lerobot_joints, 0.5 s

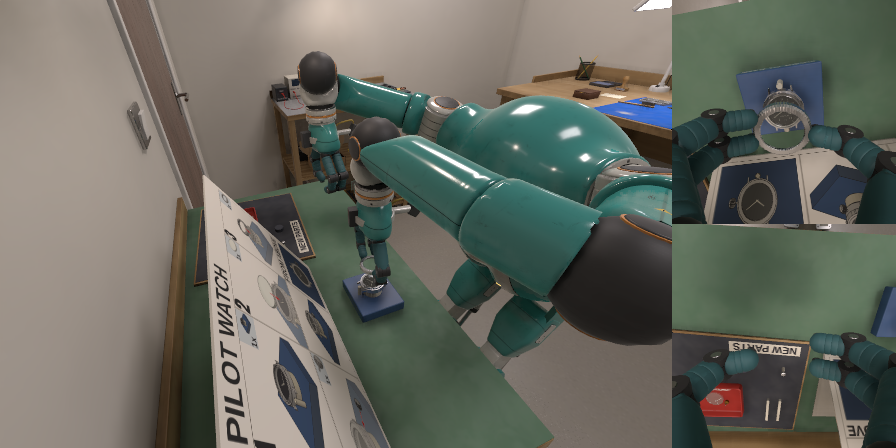R joints 119 69 -59 113 111 -103 -21, 437 -154 144, 0 2 -100, -10 99 2, 40, tips 0 -29 129, 12 28 131, -12 28 130. L joints 125 56 -74 113 -74 92 163, 430 67 83, 0 0 -100, 20 98 0, 39, tips 0 28 129, 12 -28 130, -12 -28 131. Torso joints 373. Base. Camera 622 446 479, -26 -78 -57, -93 35 -5
{"right_j1.pos": 118.7, "right_j2.pos": 69.5, "right_j3.pos": -59.1, "right_j4.pos": 113.2, "right_j5.pos": 110.6, "right_j6.pos": -103.3, "right_j7.pos": -20.6, "right_grip.pos": 32, "right_thumb_x.pos": 0.0, "right_thumb_y.pos": -29.3, "right_thumb_z.pos": 129.5, "right_index_x.pos": 11.5, "right_index_y.pos": 28.1, "right_index_z.pos": 131.1, "right_middle_x.pos": -11.5, "right_middle_y.pos": 28.1, "right_middle_z.pos": 130.2, "left_j1.pos": 124.6, "left_j2.pos": 56.4, "left_j3.pos": -73.9, "left_j4.pos": 113.0, "left_j5.pos": -73.9, "left_j6.pos": 91.6, "left_j7.pos": 163.3, "left_grip.pos": 31, "left_thumb_x.pos": 0.0, "left_thumb_y.pos": 28.3, "left_thumb_z.pos": 129.2, "left_index_x.pos": 11.5, "left_index_y.pos": -28.3, "left_index_z.pos": 130.3, "left_middle_x.pos": -11.5, "left_middle_y.pos": -28.0, "left_middle_z.pos": 130.8, "t1.pos": 373.5, "forward.pos": 0.0, "left.pos": 0.0, "turn_left.pos": 0.0}

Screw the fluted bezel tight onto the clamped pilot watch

{"right_j1.pos": 118.7, "right_j2.pos": 69.5, "right_j3.pos": -59.1, "right_j4.pos": 113.2, "right_j5.pos": 110.6, "right_j6.pos": -103.3, "right_j7.pos": -20.6, "right_grip.pos": 32, "right_thumb_x.pos": 0.0, "right_thumb_y.pos": -29.6, "right_thumb_z.pos": 129.5, "right_index_x.pos": 11.5, "right_index_y.pos": 27.5, "right_index_z.pos": 131.1, "right_middle_x.pos": -11.5, "right_middle_y.pos": 27.8, "right_middle_z.pos": 130.1, "left_j1.pos": 121.5, "left_j2.pos": 56.1, "left_j3.pos": -75.6, "left_j4.pos": 114.5, "left_j5.pos": -77.5, "left_j6.pos": 89.1, "left_j7.pos": 164.0, "left_grip.pos": 19, "left_thumb_x.pos": 0.0, "left_thumb_y.pos": 19.5, "left_thumb_z.pos": 125.6, "left_index_x.pos": 11.5, "left_index_y.pos": -22.4, "left_index_z.pos": 128.5, "left_middle_x.pos": -11.5, "left_middle_y.pos": -21.6, "left_middle_z.pos": 128.9, "t1.pos": 373.5, "forward.pos": -0.1, "left.pos": -0.1, "turn_left.pos": 0.0}
